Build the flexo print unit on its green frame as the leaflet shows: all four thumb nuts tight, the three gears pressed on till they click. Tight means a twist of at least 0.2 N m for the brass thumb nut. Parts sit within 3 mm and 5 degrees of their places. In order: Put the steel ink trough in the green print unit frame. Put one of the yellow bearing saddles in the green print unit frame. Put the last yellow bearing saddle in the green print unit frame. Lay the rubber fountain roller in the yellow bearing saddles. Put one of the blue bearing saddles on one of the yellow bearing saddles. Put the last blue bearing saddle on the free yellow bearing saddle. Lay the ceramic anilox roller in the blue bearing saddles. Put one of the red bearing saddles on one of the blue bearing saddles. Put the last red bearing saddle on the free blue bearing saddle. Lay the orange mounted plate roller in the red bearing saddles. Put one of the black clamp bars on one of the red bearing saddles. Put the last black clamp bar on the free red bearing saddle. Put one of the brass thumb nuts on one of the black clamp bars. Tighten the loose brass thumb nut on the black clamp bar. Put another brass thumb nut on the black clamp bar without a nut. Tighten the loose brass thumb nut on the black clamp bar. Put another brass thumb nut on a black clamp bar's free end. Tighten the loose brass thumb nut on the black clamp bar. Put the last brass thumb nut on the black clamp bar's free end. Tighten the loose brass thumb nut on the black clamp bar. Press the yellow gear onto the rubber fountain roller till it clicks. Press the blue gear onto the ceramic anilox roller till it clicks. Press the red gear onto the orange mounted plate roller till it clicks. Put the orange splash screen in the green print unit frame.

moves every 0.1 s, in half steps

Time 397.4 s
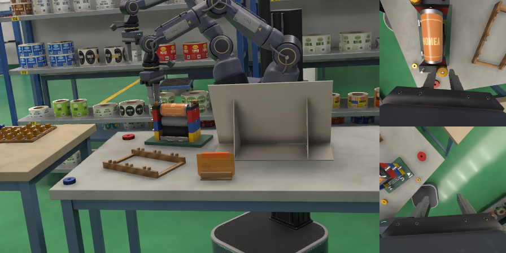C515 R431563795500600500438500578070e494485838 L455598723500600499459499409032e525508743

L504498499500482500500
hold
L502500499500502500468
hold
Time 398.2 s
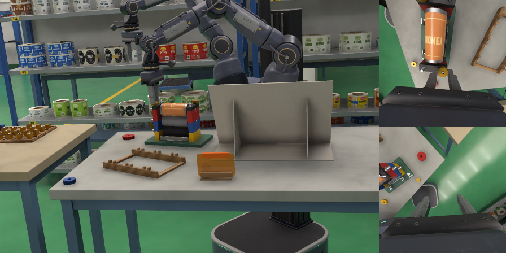C515 R431563795500600500438500578070e494485838 L455599723500600500461500408026e525509743

L503498498500512500500
L503498498500554500500
L503498498501594502500
L503498498501608502500
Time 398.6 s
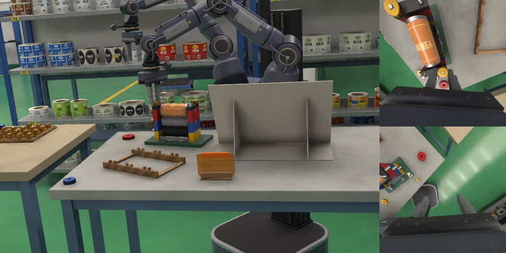C515 R431563795500600500438500578070e494485838 L455599723499600500424500435026e526508740

L503498498500610500500
L503498498500612500500
L503498498500610500500
L503498498500610500500
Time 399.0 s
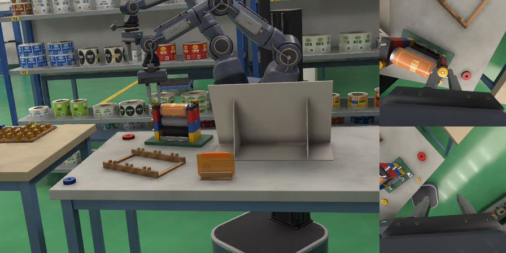C515 R431563795500600500438500578070e494485838 L456599723500600500401500512026e527507733

L503498498500610500500
L503498498500612500500
L503498498500610500500
L502498499500614500500
